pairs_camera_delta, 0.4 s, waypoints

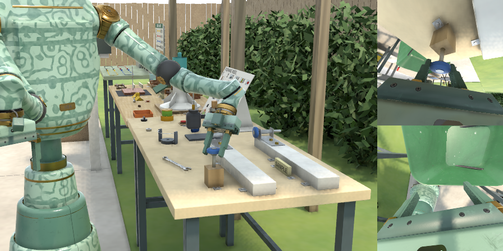R -425 111 1128, 0 97 22, -68 17 -71, 110. L 78 82 1445, -29 91 -29, 85 11 -51, 45. Base. Camera 511, 0 -98 -22

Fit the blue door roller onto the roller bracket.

R: position x=+0 y=+0 z=+0 | L: position x=-3 y=-79 z=-13 rotation rx=+0.6 ry=+0.4 rz=-0.7 grip=-10 | base forward=+0 left=+0 turn_left=+0.0
